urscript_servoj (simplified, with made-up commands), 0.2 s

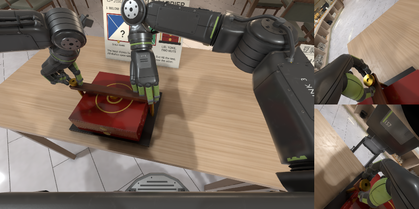R joints 96 3 -90 72 129 -109 -113, 383 19 155, 0 -1 -100, -99 -14 0, 33, tips 15 23 124, 24 70 125, 7 71 125, -10 40 66, -22 39 60. L joints 118 48 -116 115 81 -106 139, 438 295 154, 1 -1 -100, -21 -98 1, 31, tips 15 -24 125, 24 -70 126, 7 -70 125, -10 -40 66, -22 -39 59. Torso joints 367. Base. Head 0 55. Camera 95 2 505, 57 0 -82, 0 -100 0
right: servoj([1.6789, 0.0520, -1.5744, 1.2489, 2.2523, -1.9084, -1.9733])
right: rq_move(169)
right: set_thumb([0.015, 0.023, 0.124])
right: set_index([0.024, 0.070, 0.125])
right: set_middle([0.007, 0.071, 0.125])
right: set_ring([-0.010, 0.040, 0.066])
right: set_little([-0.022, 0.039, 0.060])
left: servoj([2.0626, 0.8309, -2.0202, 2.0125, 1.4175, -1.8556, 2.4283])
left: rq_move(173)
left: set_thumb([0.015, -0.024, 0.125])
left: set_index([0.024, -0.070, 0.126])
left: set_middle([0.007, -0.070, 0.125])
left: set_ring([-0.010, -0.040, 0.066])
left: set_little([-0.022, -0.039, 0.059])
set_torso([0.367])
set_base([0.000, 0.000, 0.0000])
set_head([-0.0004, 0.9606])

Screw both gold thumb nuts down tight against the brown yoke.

right: servoj([1.6793, 0.0551, -1.5724, 1.2484, 2.2568, -1.9038, -1.9587])
right: rq_move(191)
right: set_thumb([0.015, 0.026, 0.124])
right: set_index([0.023, 0.065, 0.125])
right: set_middle([0.007, 0.066, 0.125])
right: set_ring([-0.010, 0.040, 0.065])
right: set_little([-0.021, 0.039, 0.060])
left: servoj([2.0650, 0.8362, -2.0191, 2.0179, 1.4113, -1.8510, 2.4115])
left: rq_move(229)
left: set_thumb([0.015, -0.031, 0.125])
left: set_index([0.024, -0.064, 0.126])
left: set_middle([0.007, -0.065, 0.125])
left: set_little([-0.021, -0.039, 0.059])
set_base([0.000, 0.000, 0.0001])
